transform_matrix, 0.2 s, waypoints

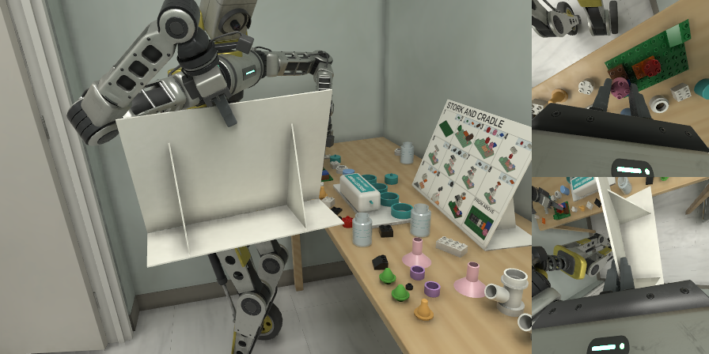R 219 -441 391, 12 45 -88, 50 -79 -34, 3. L 270 197 68, -13 4 -99, 26 97 0, 31. Base. Camera 521 -1142 552, -30 88 -36, 95 29 -9
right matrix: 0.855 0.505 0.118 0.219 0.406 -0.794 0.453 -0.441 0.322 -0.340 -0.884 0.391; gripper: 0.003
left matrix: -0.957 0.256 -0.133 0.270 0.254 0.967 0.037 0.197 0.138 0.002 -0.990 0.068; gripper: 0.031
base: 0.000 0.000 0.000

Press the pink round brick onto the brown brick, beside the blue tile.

right matrix: 0.858 0.498 0.123 0.219 0.399 -0.798 0.452 -0.441 0.323 -0.339 -0.884 0.392; gripper: 0.000
left matrix: -0.889 0.440 -0.128 0.255 0.436 0.898 0.059 0.193 0.141 -0.003 -0.990 0.054; gripper: 0.021
